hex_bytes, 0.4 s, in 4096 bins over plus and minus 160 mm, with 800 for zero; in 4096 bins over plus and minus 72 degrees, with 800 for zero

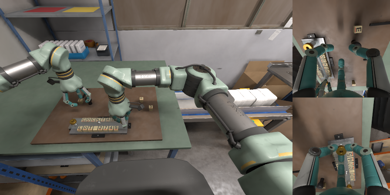R -108 464 307, 0 100 0, -64 0 -77, 21, tips 0 -18 146, 16 9 146, -16 9 146. L -336 433 410, 0 100 0, -45 0 89, 45, tips 0 31 147, 27 -15 147, -27 -15 146. Base. Head -3 45. Camera 1430, 0 71 71, 100 0 0

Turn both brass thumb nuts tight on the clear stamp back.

7FB80D8007F87F999AF5A80080080080080080080080080070D92580A8018012ECADA800800800800800800800800800800800800800800
